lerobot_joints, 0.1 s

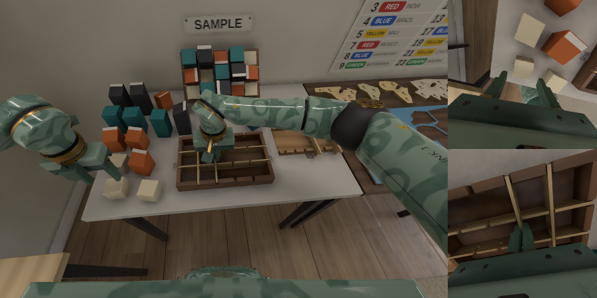R joints 83 6 -93 81 -137 99 41, 480 27 35, 0 1 -100, -9 100 1, 4. L joints 90 74 -94 130 -131 98 -146, 378 316 100, 0 1 -100, 14 -99 -1, 62. Torso joints 265. Base. Camera 169 0 529, 57 0 -82, -1 -100 0
{"right_j1.pos": 83.4, "right_j2.pos": 6.0, "right_j3.pos": -93.1, "right_j4.pos": 81.0, "right_j5.pos": -136.7, "right_j6.pos": 98.8, "right_j7.pos": 41.3, "right_grip.pos": 4, "left_j1.pos": 89.9, "left_j2.pos": 74.2, "left_j3.pos": -94.0, "left_j4.pos": 129.5, "left_j5.pos": -131.5, "left_j6.pos": 97.6, "left_j7.pos": -145.6, "left_grip.pos": 56, "t1.pos": 265.0, "forward.pos": 0.0, "left.pos": 0.0, "turn_left.pos": 0.0}

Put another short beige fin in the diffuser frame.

{"right_j1.pos": 83.1, "right_j2.pos": 6.0, "right_j3.pos": -93.2, "right_j4.pos": 81.1, "right_j5.pos": -136.8, "right_j6.pos": 98.5, "right_j7.pos": 41.6, "right_grip.pos": 0, "left_j1.pos": 89.9, "left_j2.pos": 74.2, "left_j3.pos": -94.0, "left_j4.pos": 129.6, "left_j5.pos": -131.5, "left_j6.pos": 97.6, "left_j7.pos": -145.5, "left_grip.pos": 56, "t1.pos": 265.0, "forward.pos": 0.0, "left.pos": 0.0, "turn_left.pos": 0.0}
